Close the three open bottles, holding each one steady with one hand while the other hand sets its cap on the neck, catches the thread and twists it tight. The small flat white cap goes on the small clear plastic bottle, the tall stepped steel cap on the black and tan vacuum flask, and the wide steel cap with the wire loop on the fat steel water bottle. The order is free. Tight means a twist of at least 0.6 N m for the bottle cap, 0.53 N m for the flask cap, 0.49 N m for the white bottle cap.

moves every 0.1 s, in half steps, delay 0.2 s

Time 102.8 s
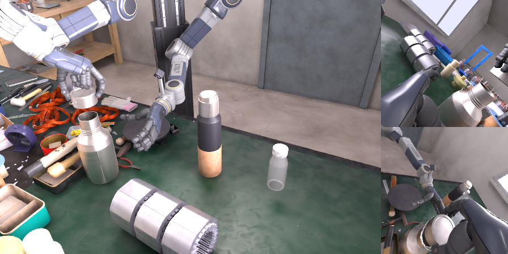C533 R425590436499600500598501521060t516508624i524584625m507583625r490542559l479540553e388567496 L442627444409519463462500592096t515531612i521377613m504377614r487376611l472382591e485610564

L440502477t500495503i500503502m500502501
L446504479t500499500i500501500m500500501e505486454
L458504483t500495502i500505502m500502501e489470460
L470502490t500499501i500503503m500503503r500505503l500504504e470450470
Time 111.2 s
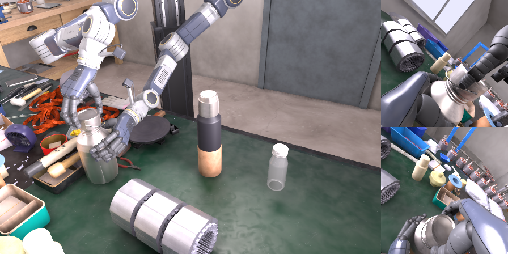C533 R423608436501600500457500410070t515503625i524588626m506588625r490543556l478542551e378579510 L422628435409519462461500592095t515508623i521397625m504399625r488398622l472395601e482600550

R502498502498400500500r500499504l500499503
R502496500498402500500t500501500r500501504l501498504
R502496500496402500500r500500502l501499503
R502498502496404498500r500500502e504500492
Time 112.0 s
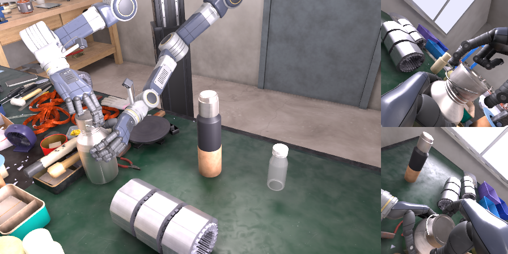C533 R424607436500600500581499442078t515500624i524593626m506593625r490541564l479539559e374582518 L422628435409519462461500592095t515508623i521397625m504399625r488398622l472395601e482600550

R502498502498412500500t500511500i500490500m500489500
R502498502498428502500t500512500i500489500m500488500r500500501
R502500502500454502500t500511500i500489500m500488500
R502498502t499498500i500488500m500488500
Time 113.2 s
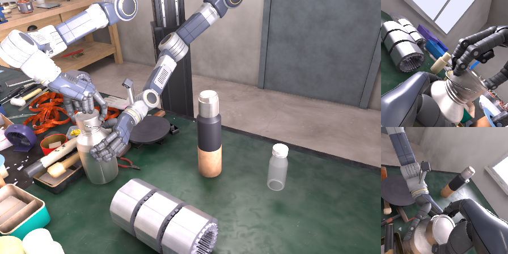C533 R424607436500600500600500493057t515510625i524582625m506582625r490540562l479540555e380576506 L422628435410519462461500592095t515508623i521397625m504399625r488398622l472395601e482600550

R500498500500586498500
R500498500500586498500r500501497l500501498
R500498500500586500500e477500540
R500498500500576500500
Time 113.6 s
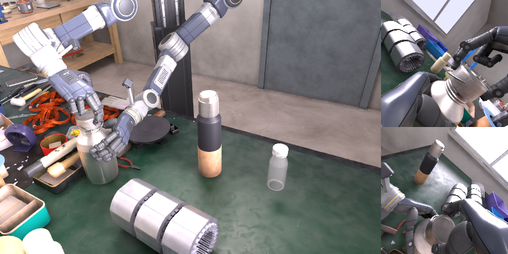C533 R424608436501600500576499435057t516509625i525581625m507582625r490540559l479540553e373580518 L422628435409519462461500592095t515508623i521397625m504399625r488398622l472395601e482600550

R500498502500564498500m499482496r500501498l500501498
R500498502500552498500
R500498502500546500500e498490498
R500498502500542500500
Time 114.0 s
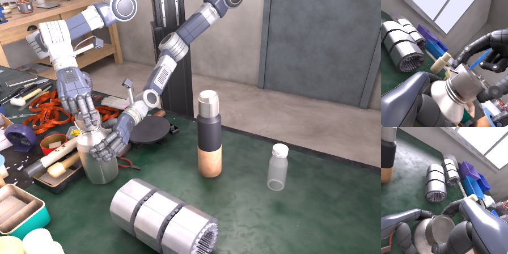C533 R424608436501600500536499407057t516509625i524581625m506582625r490542557l478542551e371579521 L422628435409519462461500592095t515508623i521397625m504399625r488398622l472395601e482600550

R500498502500542500500t504535493r500502499
R500498502500542500500
R500498502500542500500e506490482
R500498502500544500500t509535493
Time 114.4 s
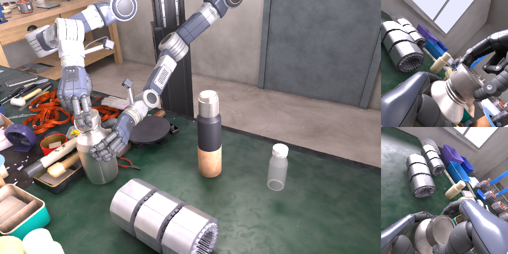C533 R424608436501600499505499400057t512509624i525581625m507582625r490543556l478542551e372578519 L422628435409519462462500592095t515508623i521397625m504399625r488398622l472395601e482600550

R500498502500544500500t512535493
R498498502500534500500
R498498502500524500500t516536493i496484498m498480495
R498498502502520500500t518536493 Lt497473502i497513503m501512501r500508502
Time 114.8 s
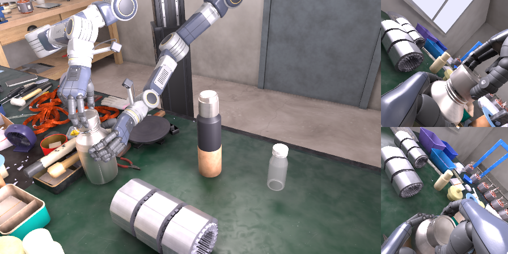C533 R424608436501600499478499402057t508510624i526580625m508583625r490543555l478542551e374576515 L421628435409519464463500593095t515508623i522397625m505399625r489398622l472395601e482600549

R500498502502520500500t519536492m497479495
R500498502500500500500 L502498502500500500500
Rt521536492 Lt498473502r499507501
hold
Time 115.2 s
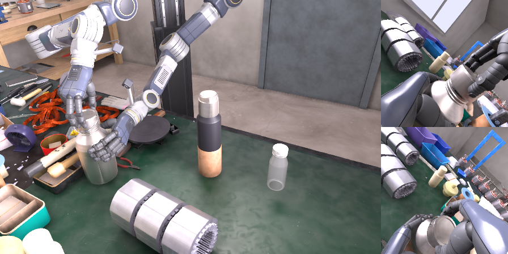C533 R424608435500600499471499404057t509510624i525580625m507583625r490543555l478542551e375576513 L421628435408519464464500593095t515508623i522397625m505400626r489398622l472395601e482600549

hold
R504500502
L502498502500500500500
Ri496483497e502498496 Le500500498
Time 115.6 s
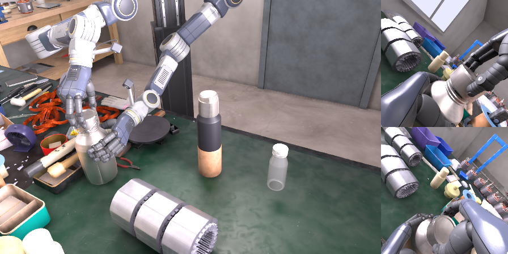C533 R423608435500600499475499403057t514510625i525581626m506583625r490543555l478542551e374577514 L421628435408519466465501594095t515508623i521397625m505400626r488398622l472395601e483600548

Le506500500
Le508496500
Le508496500
Rt512529495i497486498m499483496 Lt499479503i498511503m500509500r500505501e508496500
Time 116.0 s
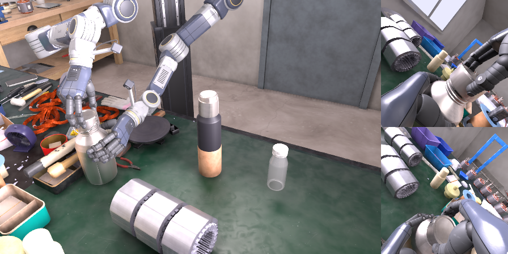C533 R423608435500600499475499403057t515510625i524581626m506583625r490543555l478542551e374576514 L421628435407519468468501595095t515508623i521397625m505400626r488398622l472395601e482601548

R502498504500502500500t505511499i499494499m500493499 Lt499492501i499504501m500503500r500502500e508496500
R502498504500500500500t500499500i500501500m500501500 Lt500501500i500499500m500499500r500499500l500499500e508496500
R502500504500500500500t500498500i500502500m500502500 Lt500501500i500499500m500498500r500498500l500498499e508496500
Rt500497500i500503500m500503500 Lt499503500i500498500m500497500r500497500l500496498e508496498
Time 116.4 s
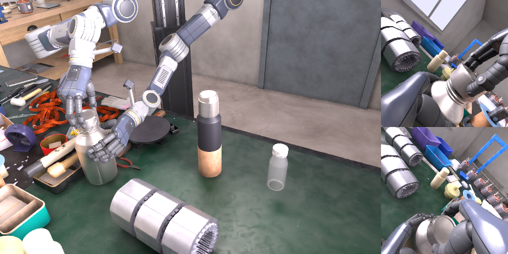C533 R423608435500600499476499403059t515509624i524582625m506585626r490543555l478542551e374576514 L421628435407519468467501594096t516509623i522394624m505399626r488397622l472394601e482601548

Rt500496500i500504500m500503500 Lt499502500i499499500m500496500r500496499l500496497e508496496
R504496502t500490500i500511500m500510500r500499502l500499501 Lt499508496i499494496m500488494r500491495l500493494e508494496
R504476502t500486500i499514500m500515500r500498506l501498505 L514492510t499513492i499485488m499482489r500482489l497485486e494482506
R502454504t500490500i499512500m500511500r500498504l500498504 L534492517t499516489i499485487m499486491r500486491l497486487e490486520
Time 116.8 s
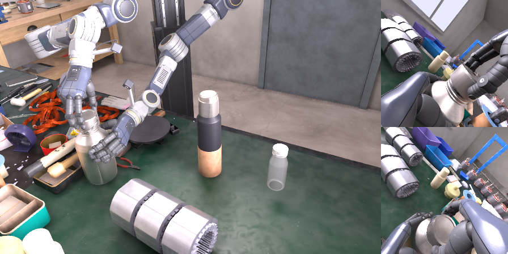C533 R423608436500600499476499403070t515504625i524588626m506589626r490543556l478542551e374576514 L421629435408519466466501594096t516517621i522390622m505393625r488392621l473391599e482600548

R500430510i500505500m500504500r500498507l501499506 L554490523t499511492i500492494m499492495l498491491
R500416520i500501500 L568492527t500503497i500499500l500499499
R495416536r500499505l501500504 L576488529t500497501i500502503l501503503
R491430550l500500502 L580490531i500502502
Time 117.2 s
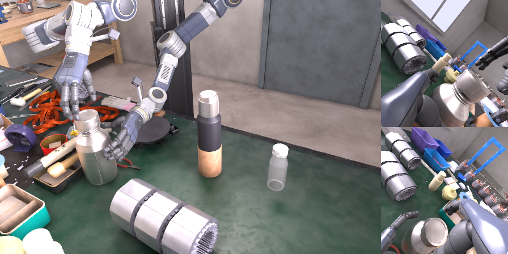C533 R423596437500600499475499403091t515494625i524599626m506600626r490541562l478539556e373571513 L429627438408519466465501594096t515531612i521377612m504379616r488378612l471379589e480600553

R489446550 L571486533
R491460540e486478520 L557478533
R496476524e492484512 L538474531
L524474526
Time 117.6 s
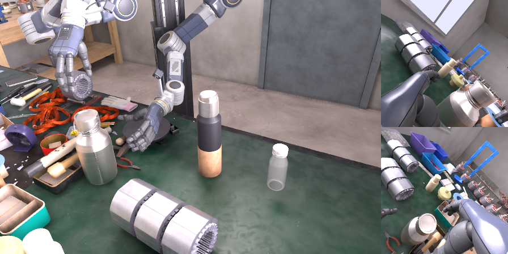C533 R421582447500600498475499403090t515494625i524599626m506599626r490540566l479539559e370563516 L447624446408519466465500594096t515528613i521379615m504379616r488378612l471382591e479603564

L512482516
hold
hold
hold
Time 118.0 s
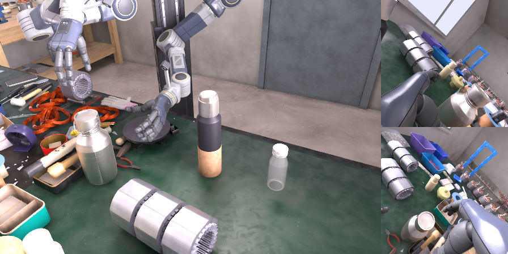C533 R421581448500600499475499403090t515494625i524599626m506599626r490540566l479539559e370563517 L450621449408519466465500594096t515528613i521379615m504379616r488378612l471382591e478602568

hold
hold
hold
hold
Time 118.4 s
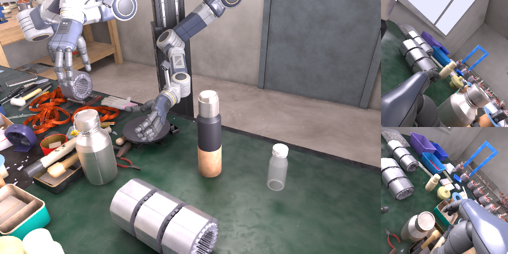C533 R421581448500600499475499403090t515494625i524599626m506599626r490540566l479539559e370563517 L450621449408519466465501594096t515528613i521379615m504379616r488378612l471382591e478602567

hold
hold
hold
hold
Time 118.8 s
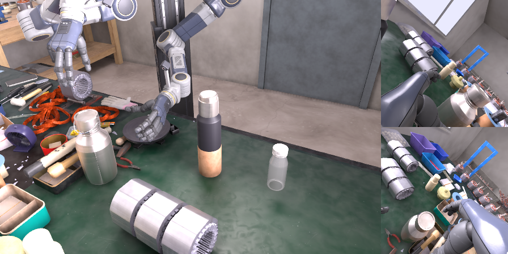C533 R421581448500600499475499403090t515494625i524599626m506599626r490540566l479539559e370563517 L450621449408519466465501594096t515528613i521379615m504379616r488378612l471382591e478602567

done
